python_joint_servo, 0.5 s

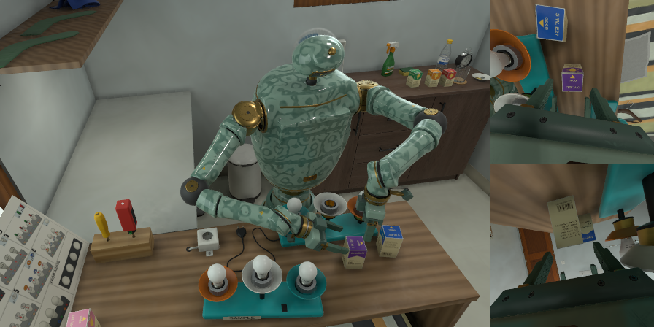R joints 62 52 -73 112 -91 27 -42, 497 -68 112, 31 86 -41, -94 34 1, 78. L joints 109 8 -99 78 -110 101 96, 522 -4 170, 0 -1 -100, 85 -52 0, 70. Torso joints 279. Base. Camera 1064 -539 949, -76 22 -61, 31 95 -3
right.servo_j([1.078, 0.913, -1.272, 1.948, -1.580, 0.472, -0.738])
right.gripper.move(0.078)
left.servo_j([1.901, 0.137, -1.731, 1.359, -1.927, 1.762, 1.680])
left.gripper.move(0.070)
torso.move(0.279)
base.move(0.000, 0.000, 0.000)

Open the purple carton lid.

right.servo_j([1.078, 0.912, -1.272, 1.948, -1.582, 0.474, -0.737])
left.servo_j([1.849, 0.126, -1.730, 1.351, -1.966, 1.740, 1.900])
